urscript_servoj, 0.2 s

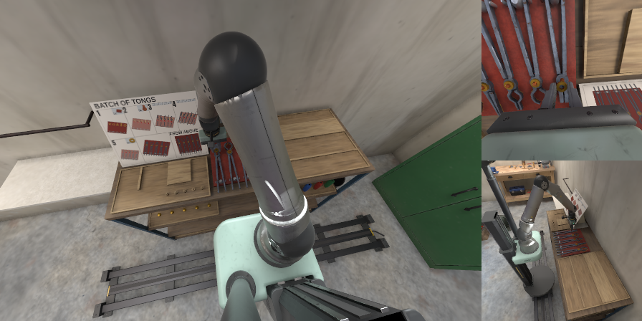R joints -30 29 -11 114 8 37 14, 469 167 61, 0 -1 -100, 0 100 -1, 21. Torso joints 507. Base. Camera 0 137 684, 52 -10 -85, -19 -98 0
servoj([-0.5277, 0.5144, -0.1874, 1.9977, 0.1472, 0.6483, 0.2473])
rq_move(206)
set_torso([0.507])
set_base([0.000, 0.000, 0.0000])

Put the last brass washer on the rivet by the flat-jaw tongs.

servoj([-0.5250, 0.5324, -0.1824, 2.0005, 0.1522, 0.6278, 0.2449])
rq_move(255)
